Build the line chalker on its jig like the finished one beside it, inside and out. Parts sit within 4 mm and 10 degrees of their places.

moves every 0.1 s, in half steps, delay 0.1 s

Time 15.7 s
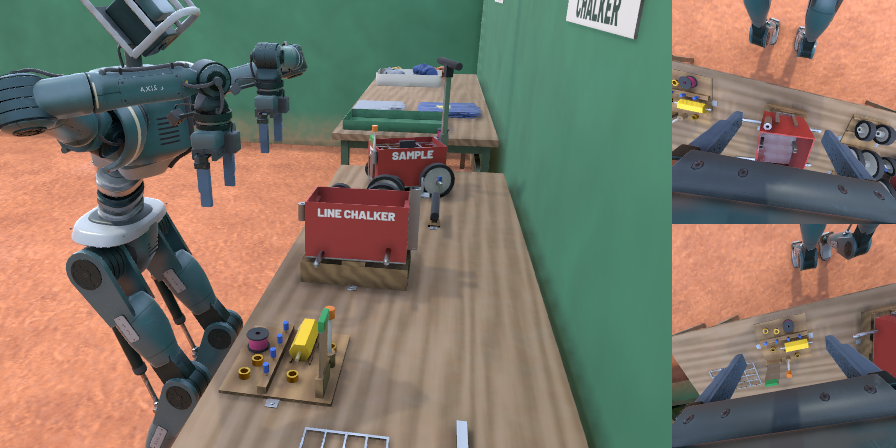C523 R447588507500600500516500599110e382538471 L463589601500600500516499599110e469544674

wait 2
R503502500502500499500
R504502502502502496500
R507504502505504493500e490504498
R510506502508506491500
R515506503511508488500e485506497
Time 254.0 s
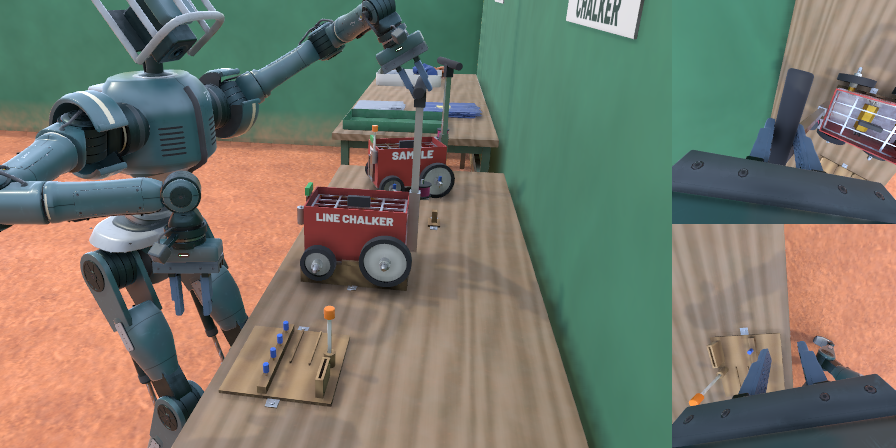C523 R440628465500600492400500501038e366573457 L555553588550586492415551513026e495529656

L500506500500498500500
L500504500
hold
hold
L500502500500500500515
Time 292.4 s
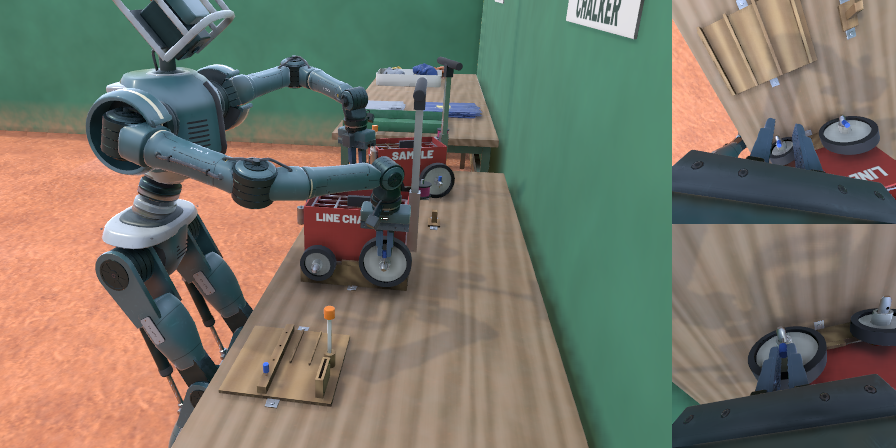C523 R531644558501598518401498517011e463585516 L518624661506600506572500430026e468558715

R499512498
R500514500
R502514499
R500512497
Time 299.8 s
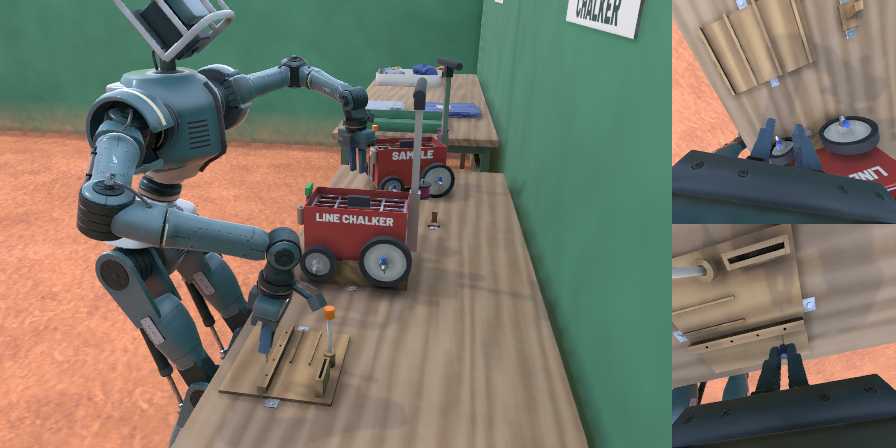C523 R468654478479598503482499402011e409580468 L518624661506600506572500430026e468558715

R519470581501532502500
R521480600503540500500e531500508
R522488610503542500500
R526490614503544500500
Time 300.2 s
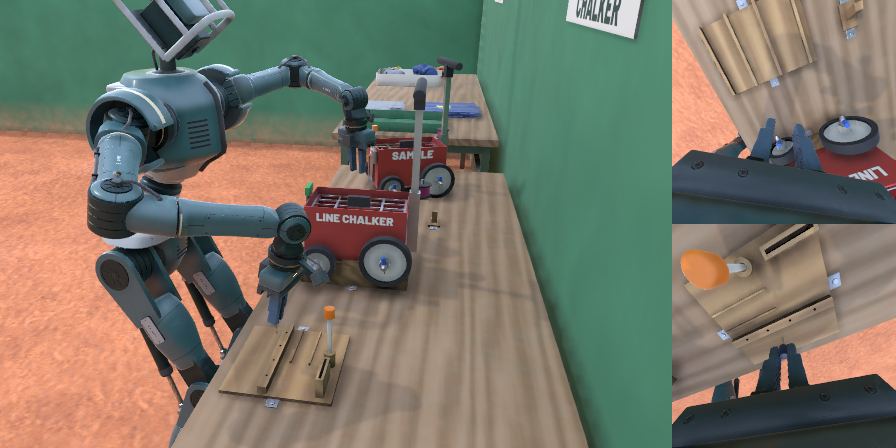C523 R472648495480598508460499409011e412580469 L518623661506600506572500430026e468558715

R524490616503546500500
R524488613503546500500
R524488613503546500500
R526490614500546500500
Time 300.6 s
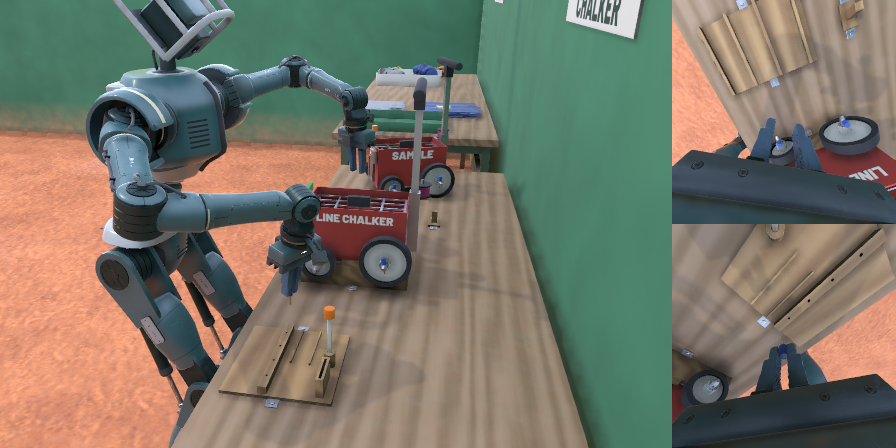C523 R478646522484598515430500429011e424583474 L518624661506600506572500430026e468557715

R526490614500546500500
R526488614503546500500e557512536
R526488611503544500500e558510540
R525488610501544502500e561510548
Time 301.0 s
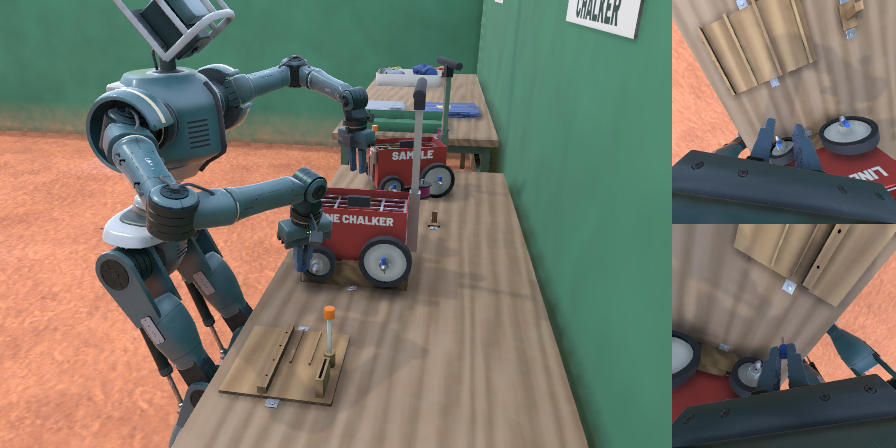C523 R483644542489598519413500451011e433586479 L518624661506600506572500430026e468557715

R523492601501542502500
R521496587502536499500
R513500562502526499500
R509504539500518500500
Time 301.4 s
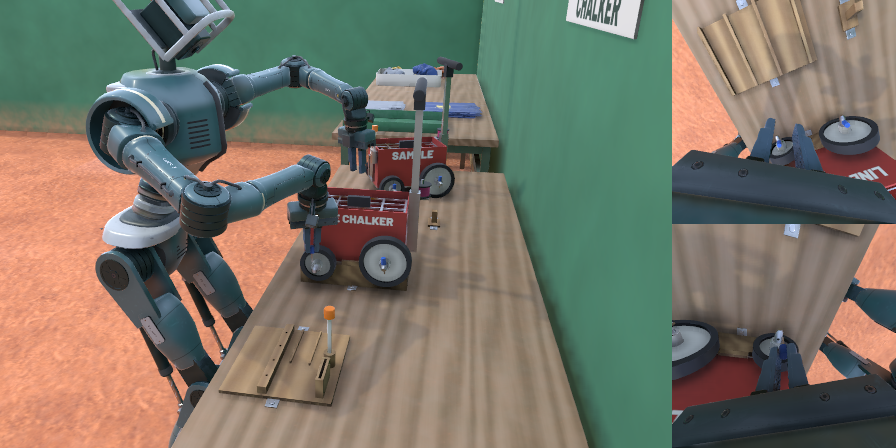C523 R487642562495598521403500477011e444588489 L518624661506600506572500430026e468557715

R504508517
R502510506
hold
hold
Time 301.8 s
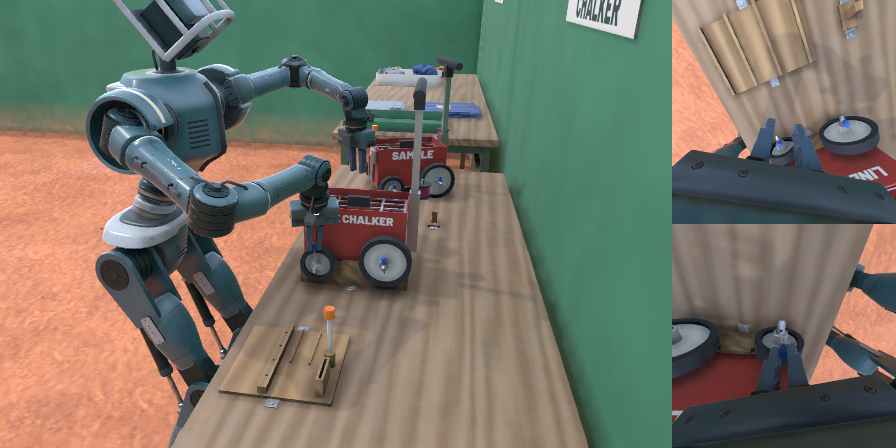C523 R488644566496598521402500482011e447589493 L518624661506600506572500430026e468557715

hold
hold
R500502500
hold
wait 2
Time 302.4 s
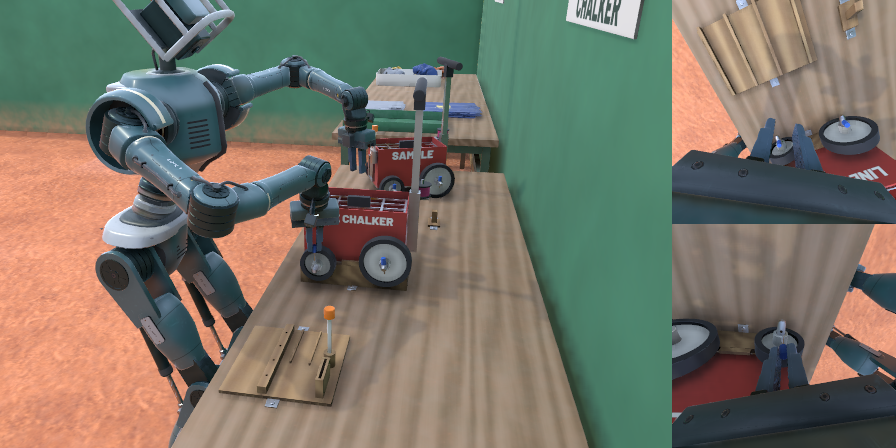C523 R488644565496598521402500482011e447590493 L518624661506600506572500430026e468558715

hold
R500502500
R502504499
R502508499500500503500
R502510499
R502512499497500503500
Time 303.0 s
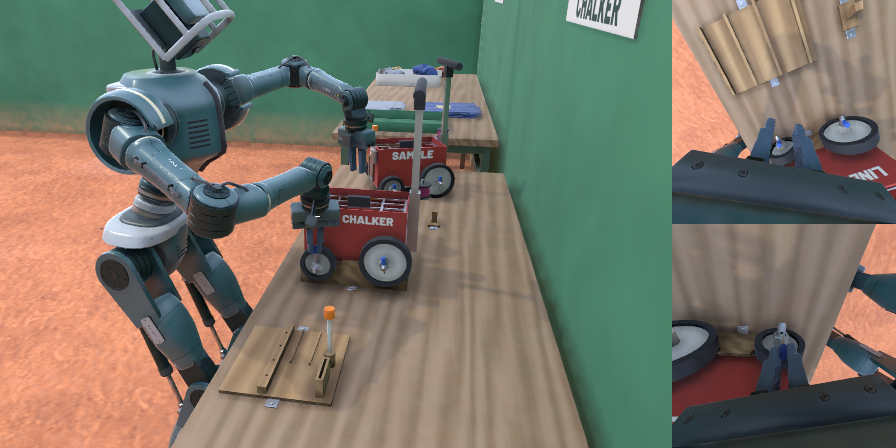C523 R488645565495598521402499482011e447590493 L518624661506600506572500430026e468558715

R500512497
R502512499
R502512499
R500512500
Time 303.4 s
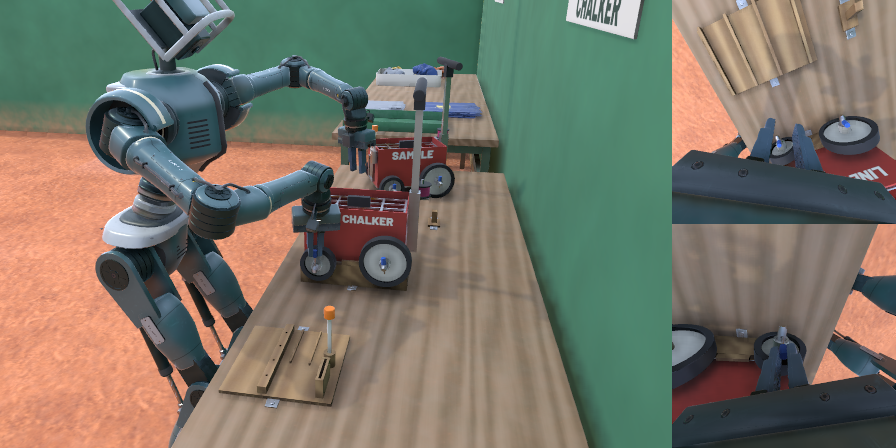C523 R489648565494598520402498482011e447591494 L518624661506600506572500430026e468558715

R500512500
R500510500
R500510500
R500512500
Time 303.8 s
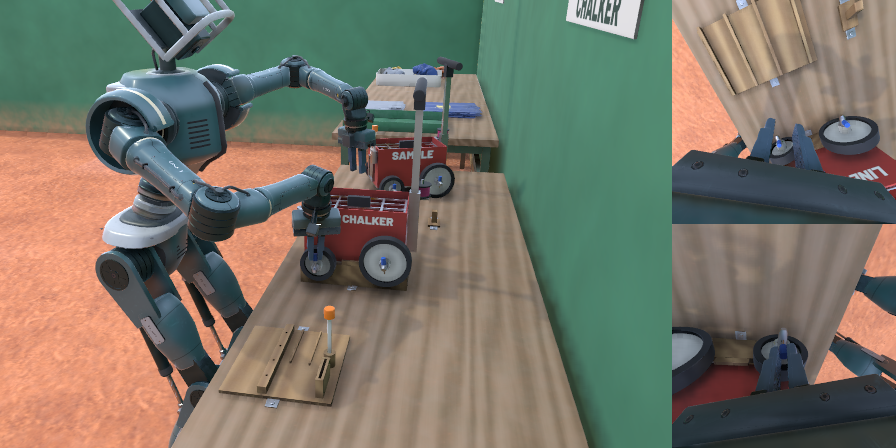C523 R489650565494598520402498482011e447592494 L518624661506600506572500430026e468558715

R500512500
R500510500
R500510500
R500510500
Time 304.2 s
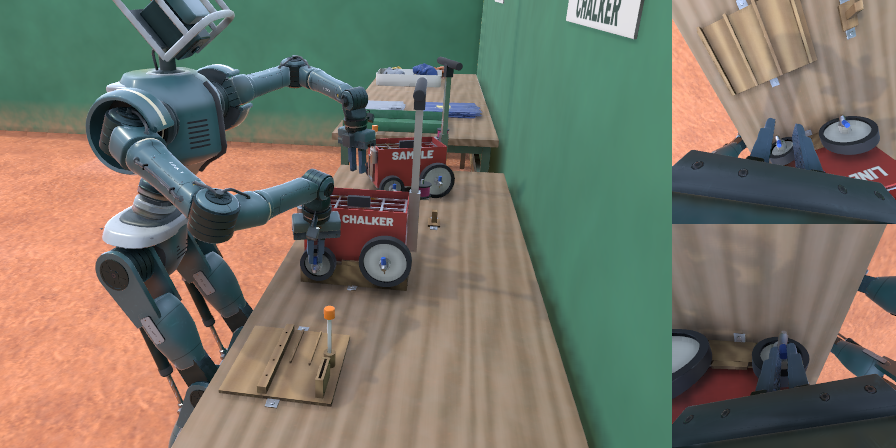C523 R489652565494598520402498482011e447593494 L518624661506600506572500430026e468558715

R500508500
R500506500
hold
hold
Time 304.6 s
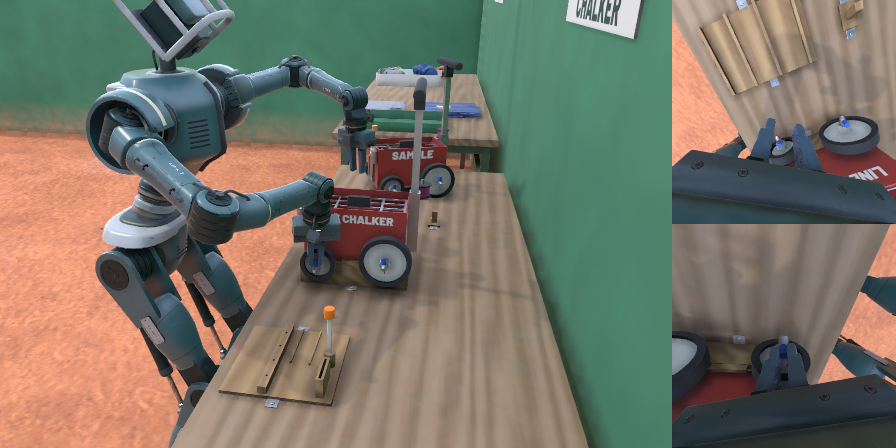C523 R489654565494598520402498482011e447594495 L518624661506600506572500430026e468558715

R499502498500500500515
hold
hold
hold
hold
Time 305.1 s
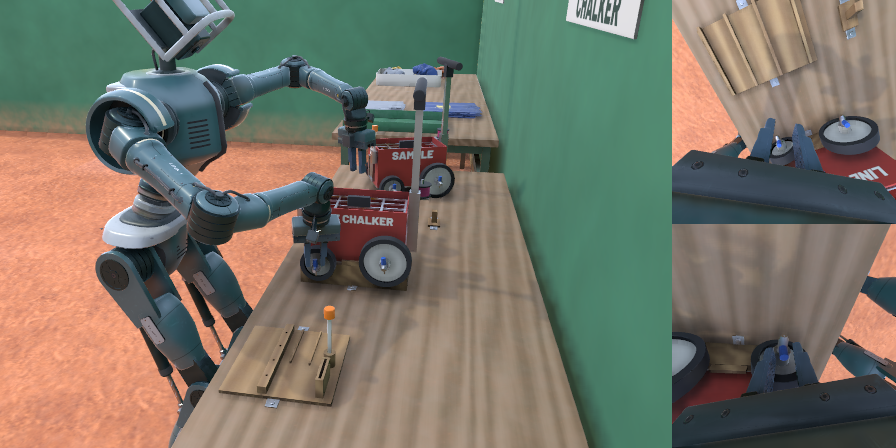C523 R488654565494598520402498482026e447594494 L518624661506600506572500430026e468558715

hold
R501494502
R501486502
R500470500
R500458494
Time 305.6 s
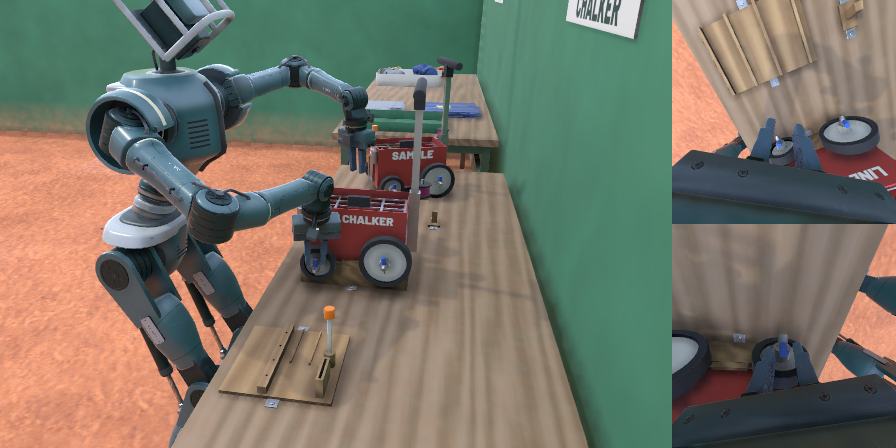C523 R489652565494598520402498482026e447593494 L518624661506600506572500430026e468558715

R505450478499498498500
R506450458497498500500
R509462430494496500500
R512474409493494498515
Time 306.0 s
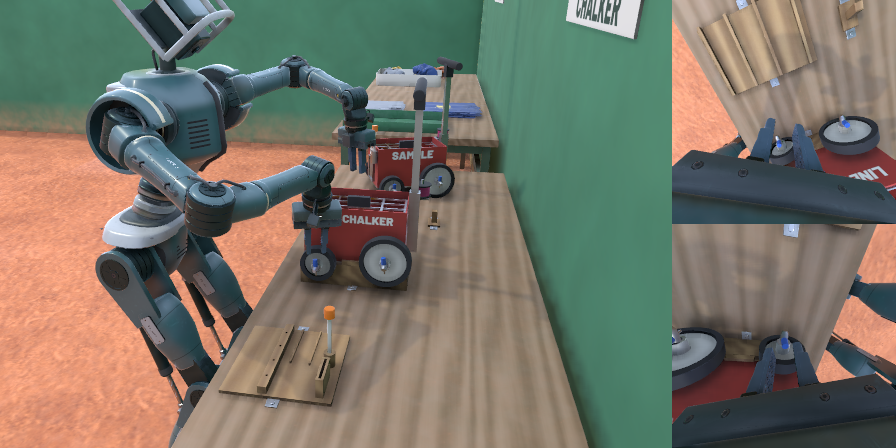C523 R489642559495598518402498481026e446589491 L518624661506600506572500430026e468558715

R513482395492492496500
R515488388490492498500
R515490385490492498500
R515488385492492496500
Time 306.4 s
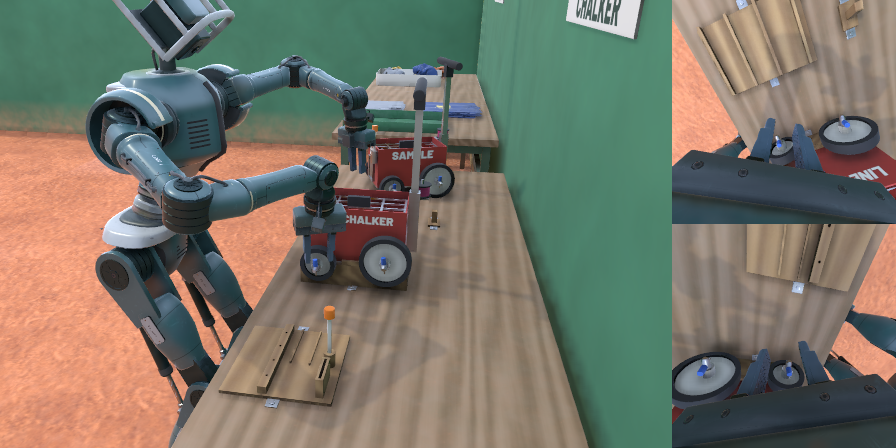C523 R493639534496599511403499475041e437583481 L518624661506600506572500430026e468558715

R515488385490494495500e464474470
R515490388490494495500
R515488388489492496500
R514490386490492498500
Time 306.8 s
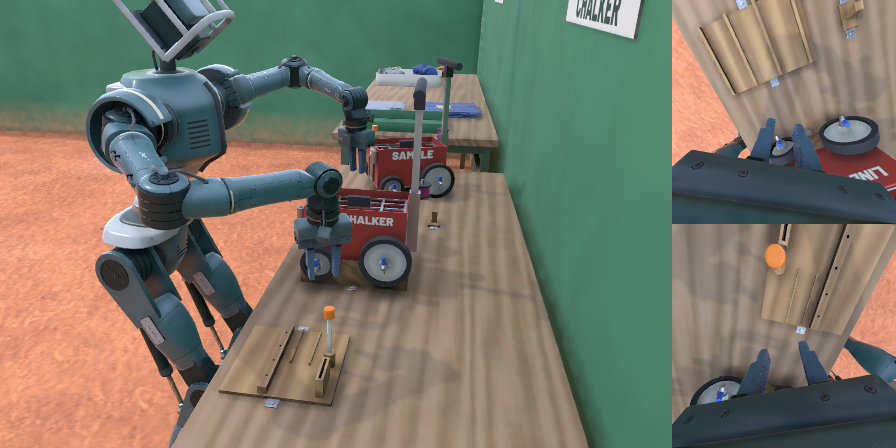C523 R495637514498600506404500471041e431579477 L518624661506600506572500430026e468558715

R513490395492494496500
R512496412492494496500
R510500437
R506506461496498498500
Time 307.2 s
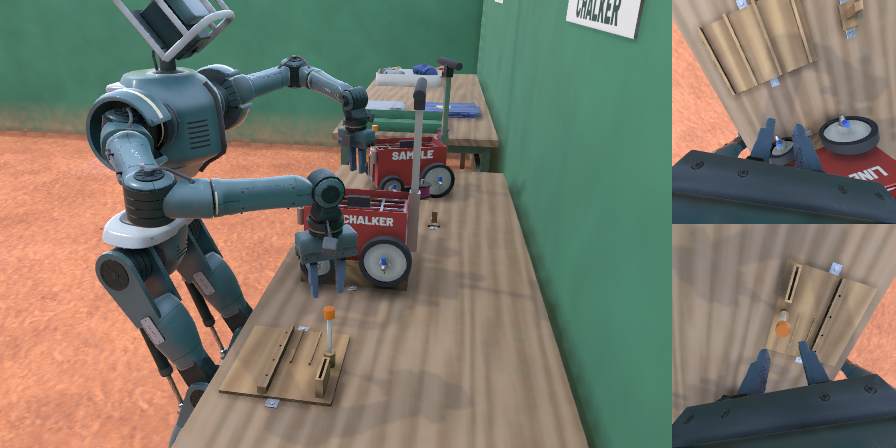C523 R498635493500600501406500466041e426577474 L518624661506600506572500430026e468558715

R503508482
R500508494
R500506500
hold
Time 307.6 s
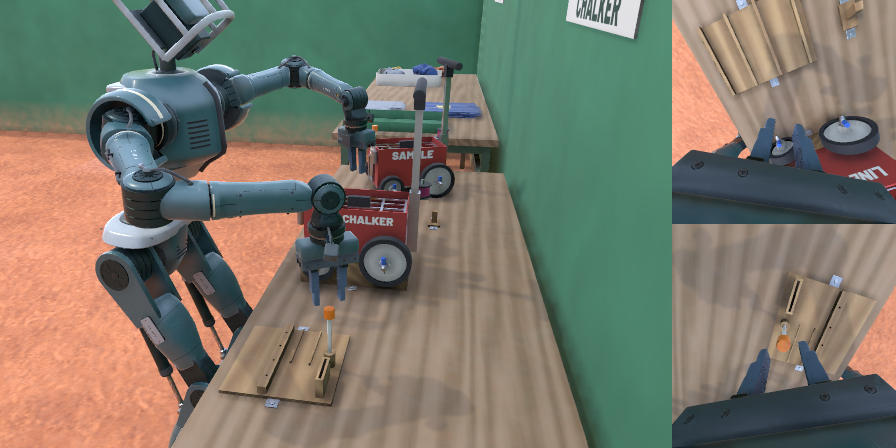C523 R499636490500600500406500466041e426577473 L518624661506600506572500430026e468558715

hold
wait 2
R501504502500498500500
R500510503500498503500
R498520501498498504500
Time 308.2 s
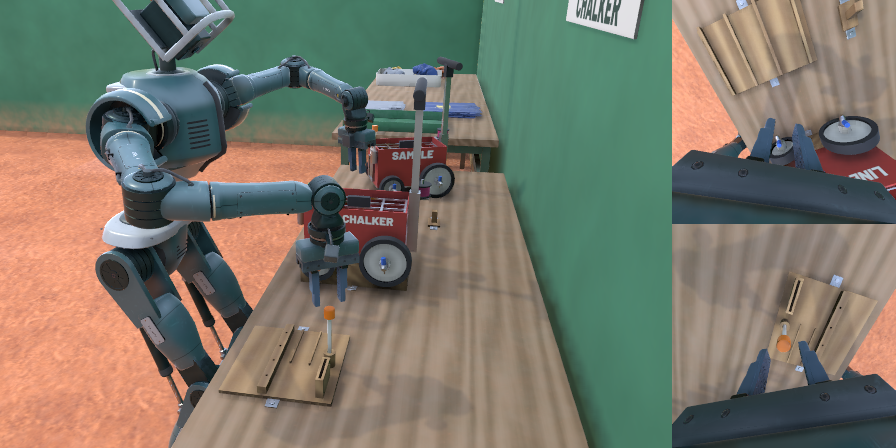C523 R499638490500600500406499465041e426578474 L518624661506600506572500430026e468558715

R500526503
R501530502498498501500
R500530500
R500528500
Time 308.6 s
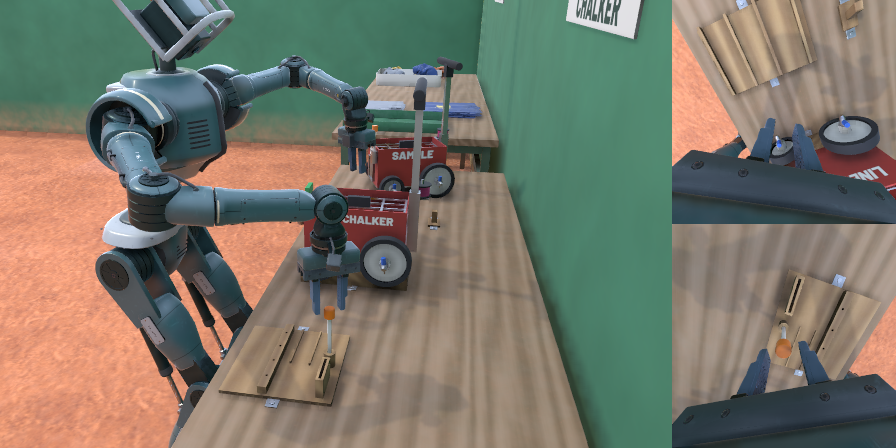C523 R499642490498600499407498464041e427579474 L518624661506600506572500430026e468558715

R500520500
R500512500
R500506500
hold
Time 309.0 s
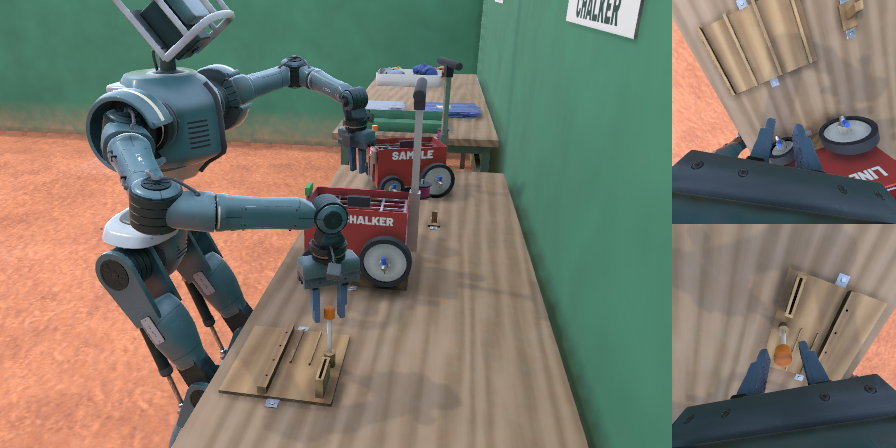C523 R499646490498600499407498464041e427581475 L518624661506600506572500430026e468558715

hold
R500500500498500501460
hold
hold
hold
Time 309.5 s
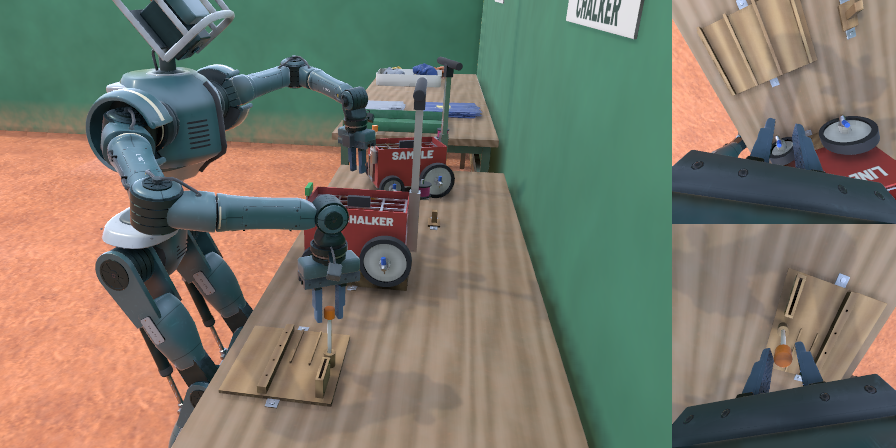C523 R499646490497600498407497464028e428581475 L518624661506600506572500430026e468558715

hold
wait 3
R498496501
R500490500
R500476500
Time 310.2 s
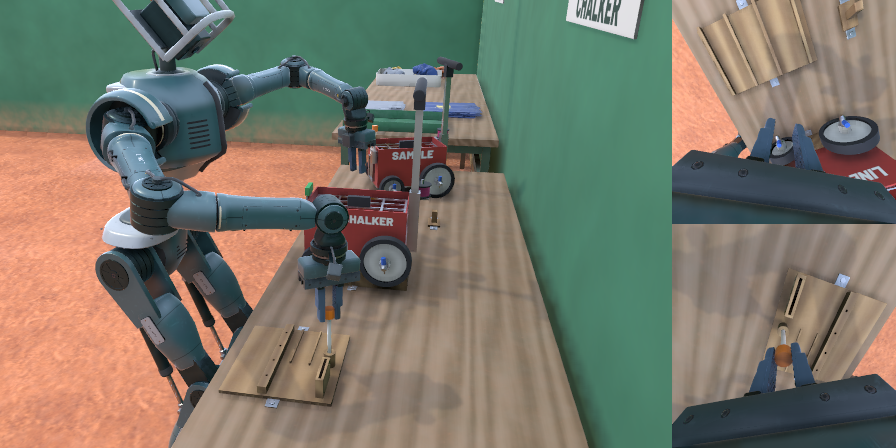C523 R499646490497600498407497464021e428581475 L518624661506600506572500430026e468558715

R500464500
R501446502
R501436504503500500500
R496430514503498500500
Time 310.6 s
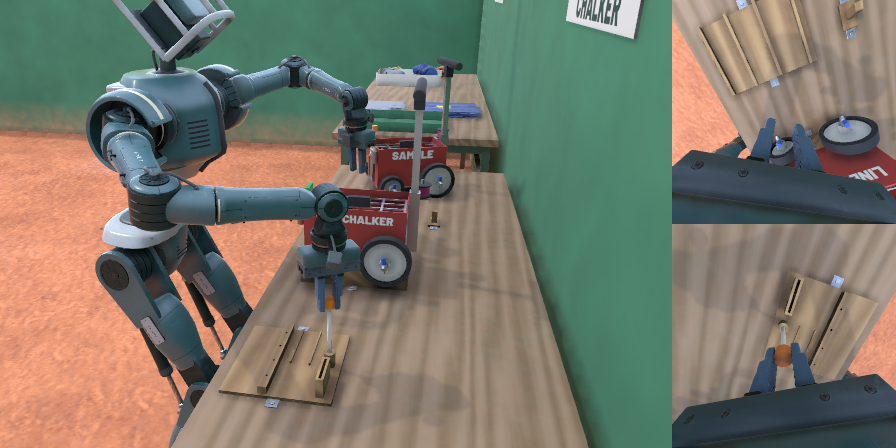C523 R499639490498600498407497464021e427578474 L518624661506600506572500430026e468558715

R489426525500494500500
R481424542500492500500
R471424559500490500500e496468495
R466424571500488500500
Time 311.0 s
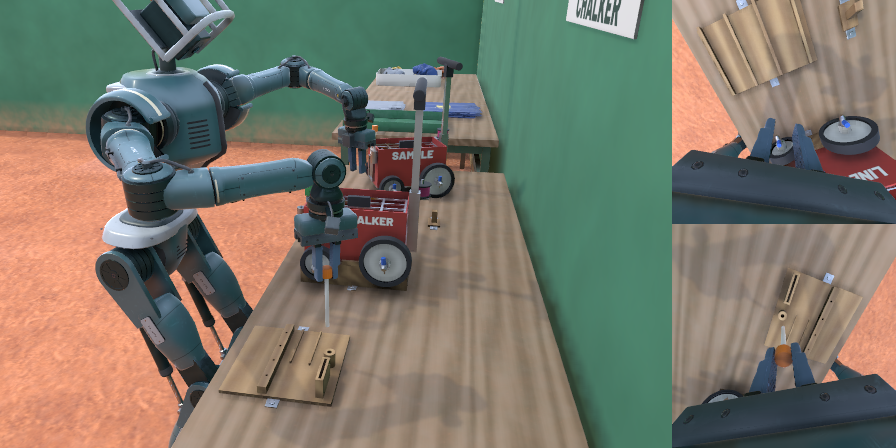C523 R496622497498600499408498460021e426572473 L518624661506600506572500430026e468558715

R461424575500486500500
R461424578501486502500
R462424579501486502500
R462426579503486500500e516460510
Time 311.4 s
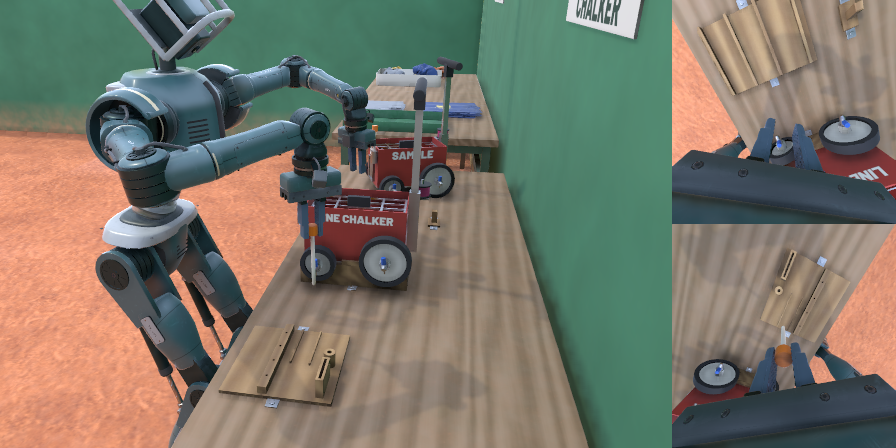C523 R488606512499600498413498451021e428566474 L518624661506600506572500430026e468557715

R462428579503486500500e515444511
R463432581501486502500e520436517
R464440585500486500500e528444524
R468456592500486500500e536458530
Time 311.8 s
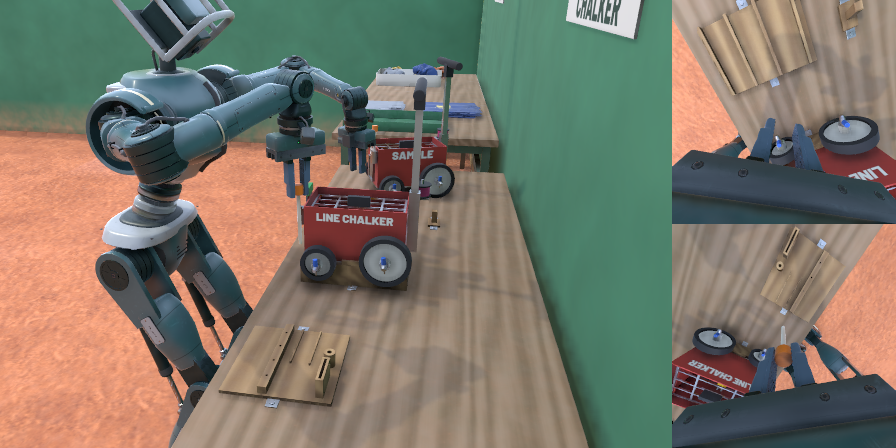C523 R482593526499600499417498444021e431557476 L518623661506600506572500430026e468557715

R472472600503486500500e544462539
R480490606503486500500e548458548
R486502611503488500500e556466557
R495510614500488500500e565478568
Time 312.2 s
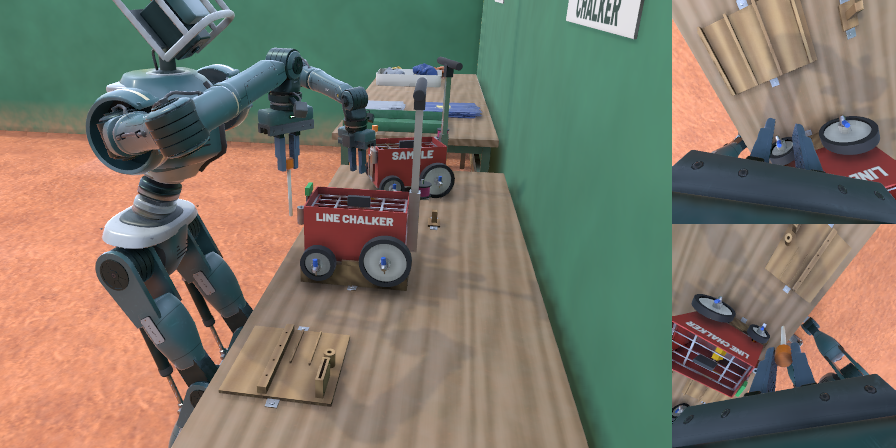C523 R476587546500600499423499436021e439548484 L518623661506600506572500430026e468557715

R502514614502486499500e567488577
R509516613502486499500e564492582
R510518612503486500500e559496589
R510518602503488500500
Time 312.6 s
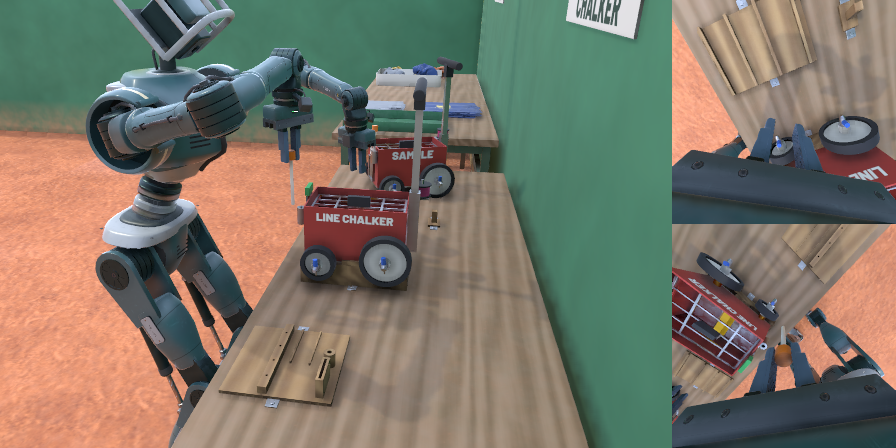C523 R476589570500600499430499429021e453544500 L518623661506600506572500430026e468557715

R508518587502490499500
R507518564502492499500
R505516540
R503512519500498500500
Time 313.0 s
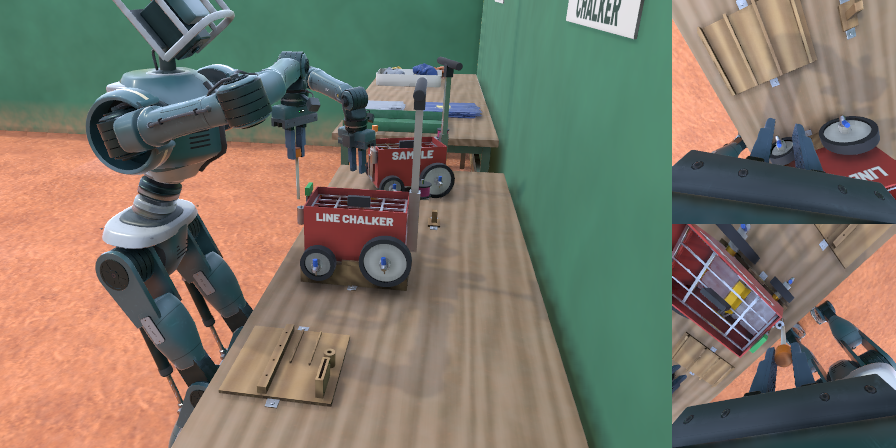C523 R478593588500600499435500424021e461544515 L518624661506600506572500430026e468557715

R502510506
hold
R499504498
hold
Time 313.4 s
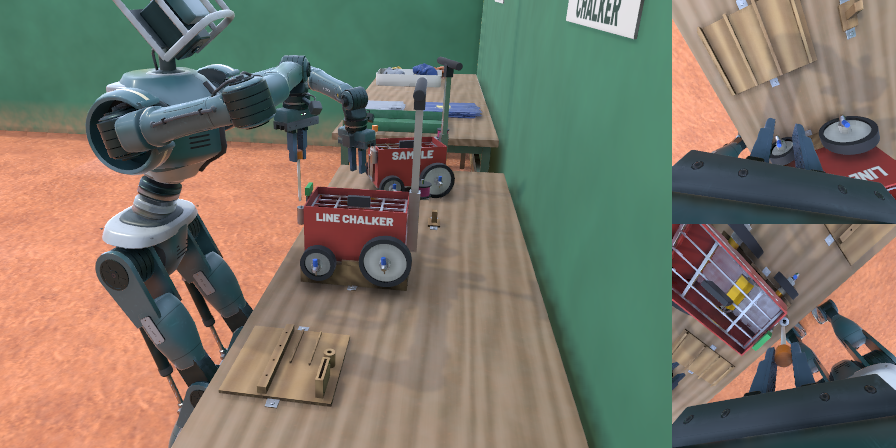C523 R478595590500600499436500423021e463545518 L518624661506600506572500430026e468557715

R500500500
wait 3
R502500499
R503502497
R505506496498500501500
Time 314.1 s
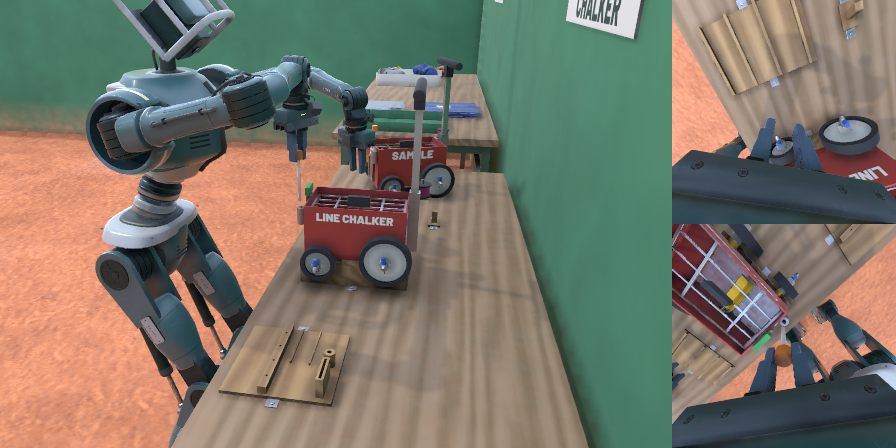C523 R478595590500600499436500423021e463545518 L518624661506600506572500430026e468557715

R505508496496500501500
R505510496
R505510496497498500500
R502512496
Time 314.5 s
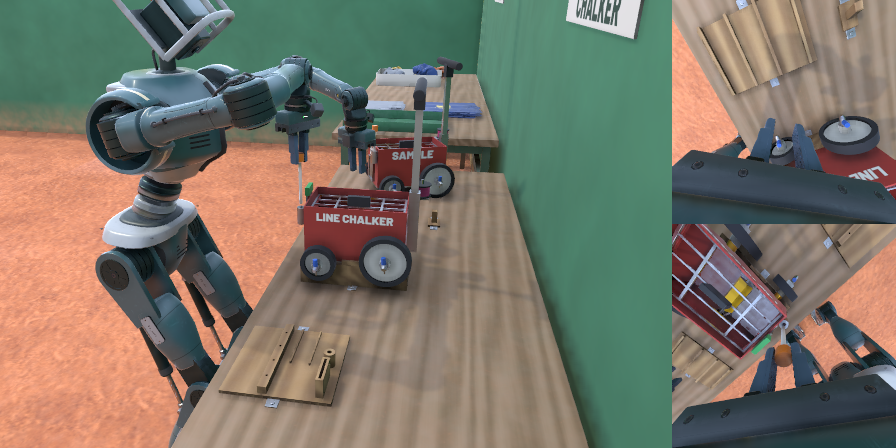C523 R479597589500600497436498423021e463546518 L518624661506600506572500430026e468557715

R502512499498500501500
R502510499
R500510500
R500508500
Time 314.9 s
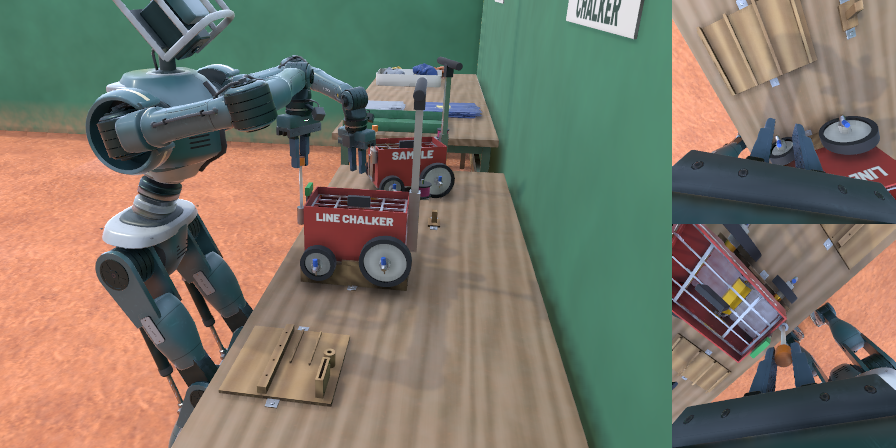C523 R480599589499600496436497423021e463547518 L518624661506600506572500430026e468557715

R500506500
R500504500
hold
hold
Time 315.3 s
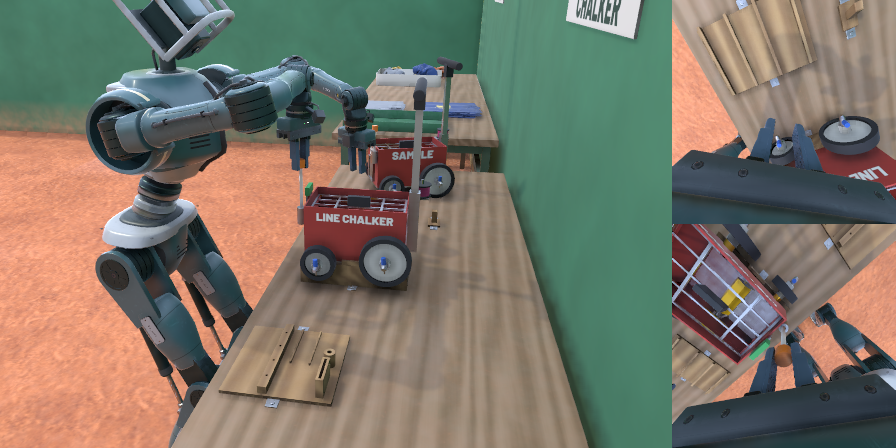C523 R480601589499600496436497423021e463547518 L518624661506600506572500430026e468557715

R500500500
R500506500
R500512500
R500520500
R500526500
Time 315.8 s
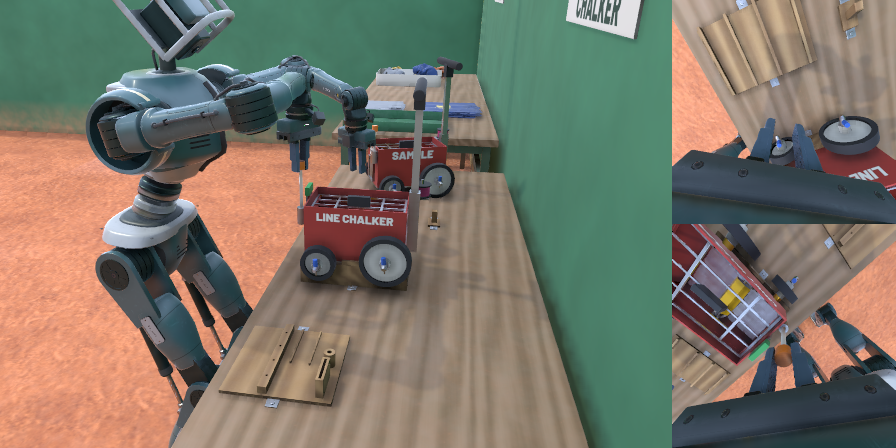C523 R480602589499600496436497423021e463548518 L518624661506600506572500430026e468557715

R499528498
R499524498
R502516499
R502510499
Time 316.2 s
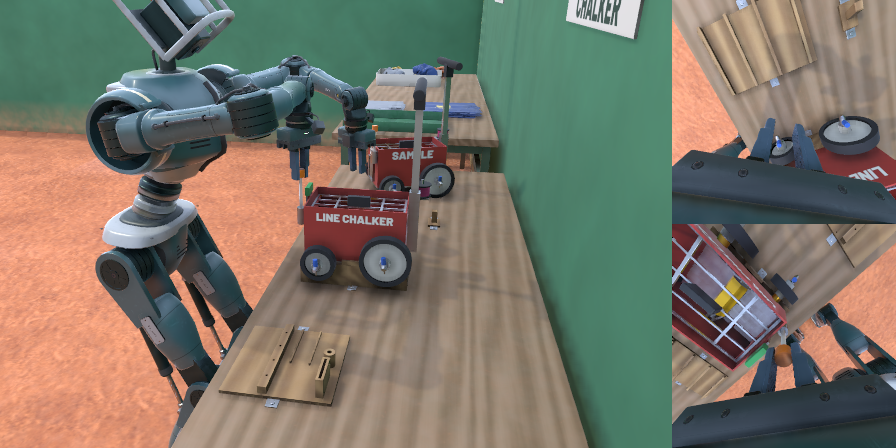C523 R479607589499600497436497423021e464551518 L518624661506600506572500430026e468557715

R500504500
hold
hold
R500500500500500500516
hold
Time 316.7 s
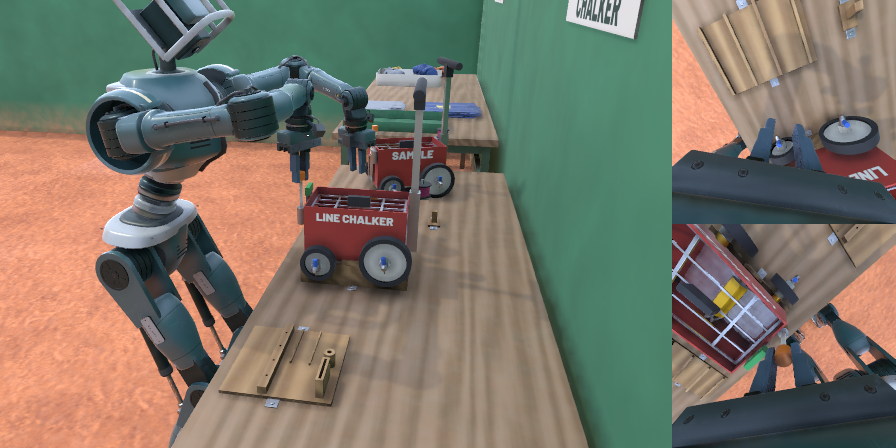C523 R479608589499600497436497423021e464551518 L518624661506600506572500430026e468557715

hold
hold
hold
hold
